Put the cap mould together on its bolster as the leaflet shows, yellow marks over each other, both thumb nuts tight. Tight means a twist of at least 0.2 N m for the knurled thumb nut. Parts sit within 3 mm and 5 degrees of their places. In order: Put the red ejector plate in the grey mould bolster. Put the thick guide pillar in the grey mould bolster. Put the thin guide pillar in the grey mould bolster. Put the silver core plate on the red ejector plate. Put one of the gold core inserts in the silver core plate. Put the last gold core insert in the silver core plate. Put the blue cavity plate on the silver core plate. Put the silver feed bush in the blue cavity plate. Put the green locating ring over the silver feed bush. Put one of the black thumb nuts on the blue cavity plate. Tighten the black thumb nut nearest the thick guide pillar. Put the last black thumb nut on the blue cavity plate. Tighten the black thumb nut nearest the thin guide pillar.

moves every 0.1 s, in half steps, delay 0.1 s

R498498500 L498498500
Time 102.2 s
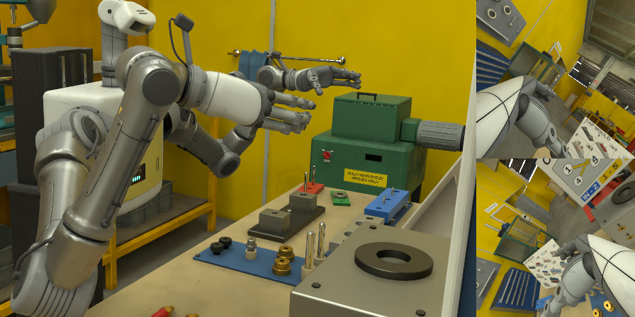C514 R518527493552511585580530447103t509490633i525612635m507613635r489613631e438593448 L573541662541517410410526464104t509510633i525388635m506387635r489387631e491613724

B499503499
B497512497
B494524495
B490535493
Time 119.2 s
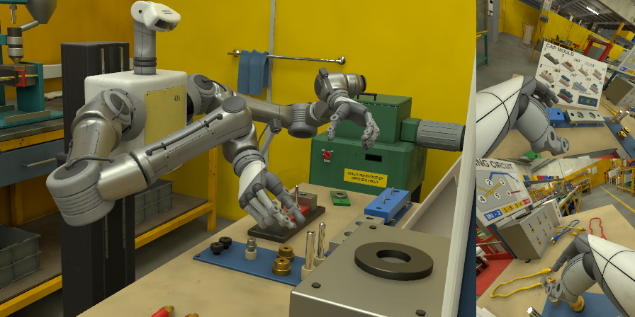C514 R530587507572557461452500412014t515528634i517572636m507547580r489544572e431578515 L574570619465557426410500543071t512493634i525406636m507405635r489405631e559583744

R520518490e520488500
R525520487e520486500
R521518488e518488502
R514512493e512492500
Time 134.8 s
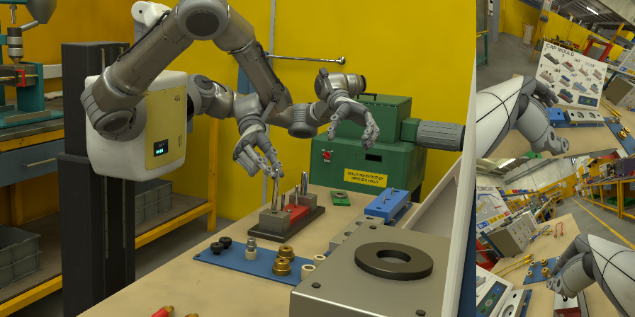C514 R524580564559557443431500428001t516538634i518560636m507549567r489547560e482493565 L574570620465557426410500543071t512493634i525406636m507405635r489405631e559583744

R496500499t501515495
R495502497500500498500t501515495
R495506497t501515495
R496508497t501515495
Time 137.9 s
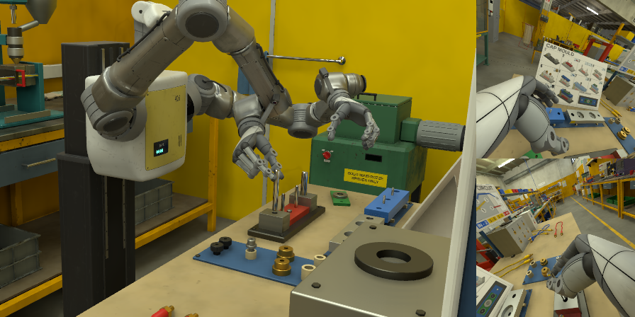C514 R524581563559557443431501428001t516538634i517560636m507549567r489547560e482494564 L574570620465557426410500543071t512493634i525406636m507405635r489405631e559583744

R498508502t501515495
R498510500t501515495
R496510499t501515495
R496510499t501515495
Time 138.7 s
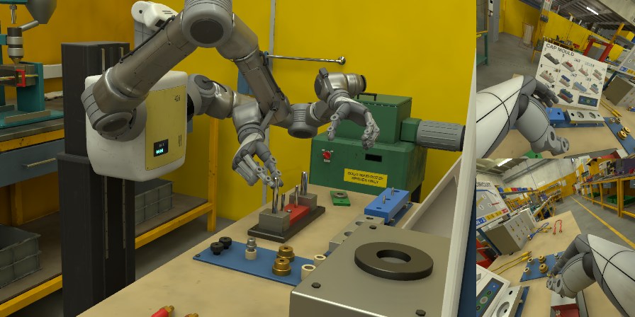C514 R524586563559558444431501428001t516538634i517560636m507549567r489547560e485497564 L574570620465557426410500543071t512493634i525406636m507405635r489405631e559583744

R496510501t501515495
R498510500t501515495
R498510500t501515495
R498510500t501515495
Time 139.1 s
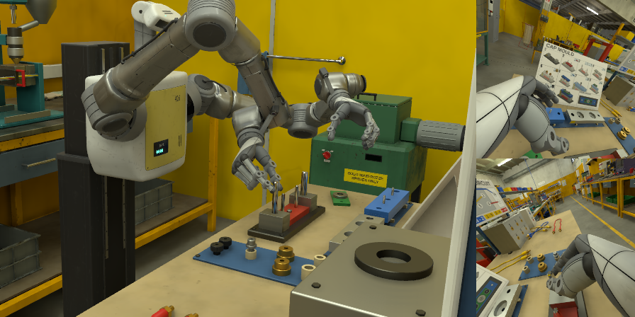C514 R524588564559558444431501428001t516538634i517560636m507549567r489547560e487499565 L574570620465557426410500543071t512493634i525406636m507405635r489405631e559583744

R498510500t501515495
R498510500t501515495
R496510501t501515495
R496508501t501515495
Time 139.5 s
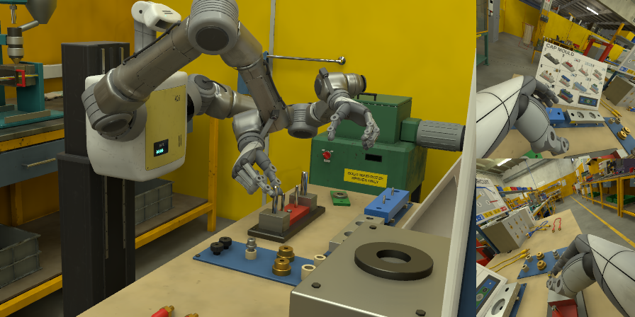C514 R524591563559558444431501428001t516538634i517560636m507549567r489547560e488501565 L574570620465557426410500543071t512493634i525406636m507405635r489405631e559583744

Rt501515495
Rt501515495
Rt501515495
Rt501515495
Rt500508498i501492498 L497502487502500498500
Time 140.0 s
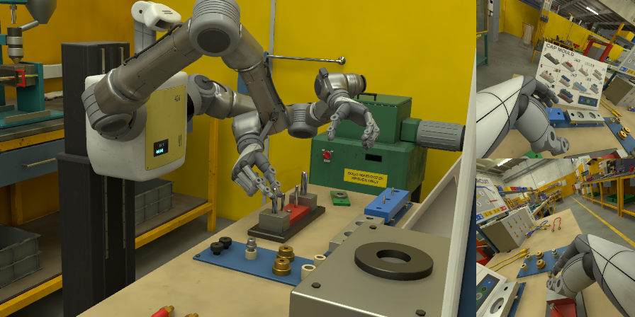C514 R524592564559557444431501428001t516538634i517560636m507549567r489547560e489501565 L574570620465557426410500543071t512493634i525406636m507405635r489405631e559583744

R498502498t500499500i500499500 L497510467509500496500
Ri500501500 L496520440514502493500
L497528416520502490500
R498488500t500500499i500501500 L495534397525502487500
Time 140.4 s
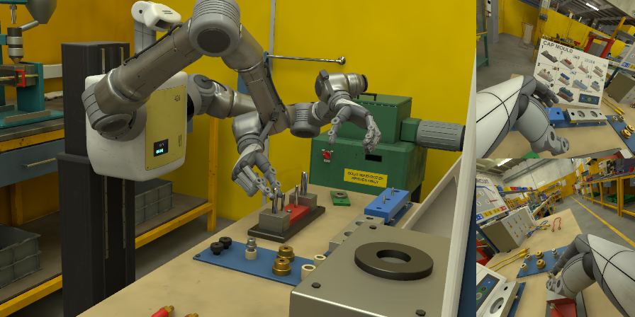C514 R524592564559557444431501428003t516536634i517561636m507549567r489547560e489502565 L574573613466562429410500543071t512493634i525406636m507405635r489405631e561581737

R496468499t500499500i500501500 L493536384528502485500
R496454489502496500500t499495500i499505499m500500501 L492538380528502483500
R494452470502490502500t499492500i499510499m500500502r500498505 L490540380530502482500
R491460443504480503500t498490500i499512499m500498508e420466451 L490542380530502482500e485466356
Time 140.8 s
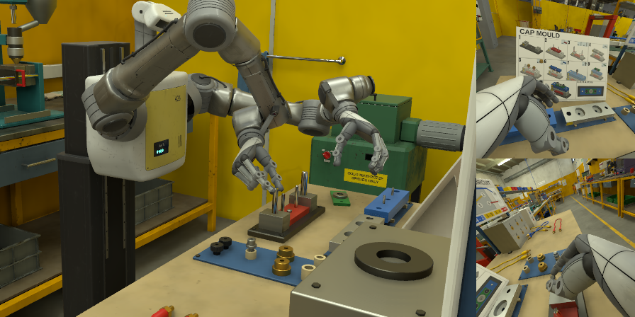C514 R524588563559558444431501428004t516535634i517562636m507549567r489547560e485498563 L575580594470575442411500545071t512493634i525406636m507405635r489405631e565574713

R488474412505470505500t498490500i499512500m500499505r500499506e391474426 L491544378528502481500e471470355
R486486391507464507500t499494500m499499508r500499506e366492405 L489544385526502483500e461470361
R481498386504462509500t500498500i500504500m499500505r500499505e347530383 L490540398524502484500e454472374
R478506387504460511500m499500505r500498504e330568375 L493536423519500486500
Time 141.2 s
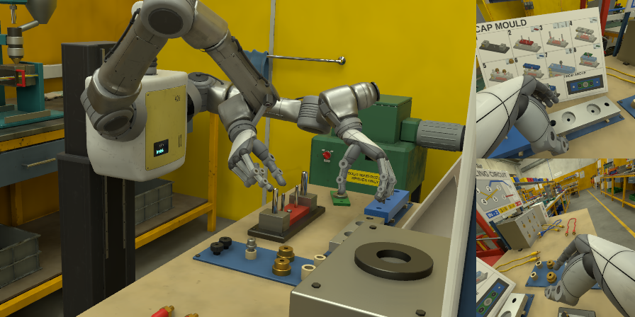C514 R523581546567562459447501415023t514523634i516577635m507547574r489545567e463492548 L573592566479590463412499548071t512493634i525406636m507405635r489405631e561566683

R478514387502460511500r500499502e317594387 L494530448512500490500
R479514396500462508500m500500502e329598418 L496518471506500493500
R480516408501466506500 L500508492
R484516429501472504500
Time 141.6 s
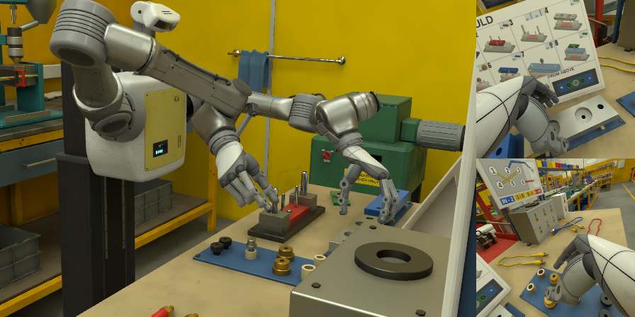C514 R520585524570569480472501404023t514523634i516579635m506547579r489543571e427509526 L573599554485595473413500549071t512493634i525406636m507405635r489405631e554563668

R488516451499480504500e435542487
R492514472500488502500e465532491
Re487516495
R498500500
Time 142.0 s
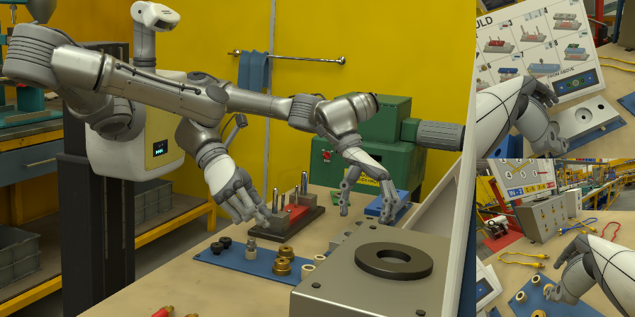C514 R517588512569571492487500401023t514523634i516579635m507547580r489543571e410518522 L573599554485595473413501549071t512493634i525406636m507405635r489405631e554564668

hold
hold
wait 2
R502496502
R501496504
